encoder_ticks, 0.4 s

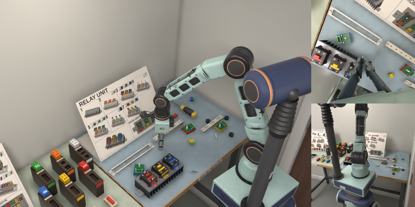R joints -12 21 17 118 -9 43 -17, 398 190 101, -1 -1 -100, 79 -61 0, 8. Torso joints 365. Base. Camera -496 985 1382, 58 -49 -65, -62 -78 4
1907,2286,2245,3385,1946,2542,1853,8,365,0,0,2048

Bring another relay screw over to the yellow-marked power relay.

1794,2410,2196,3164,2001,2850,2162,7,365,0,0,2048
